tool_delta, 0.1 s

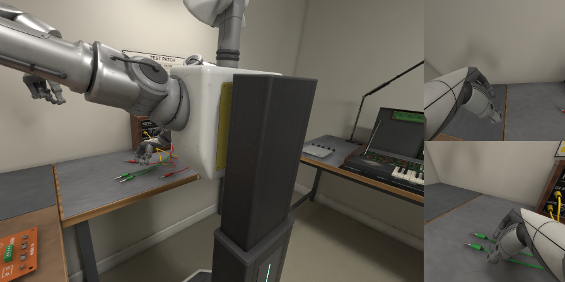R -309 393 784, -31 85 -43, -81 0 59, 5, tips 17 36 122, 18 66 124, 7 47 80, -11 43 71. L -532 116 660, 9 97 24, 93 0 -36, 5, tips 17 -35 122, 18 -66 124, 7 -47 80, -11 -43 71. Base. Camera 451, 2 32 95, 100 -6 0

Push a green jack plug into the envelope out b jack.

R502500503499499500499t500500500i500500500m500500499r500500500 L500500500500500500499t500500500i500500500m500500500r500500500 B500500500
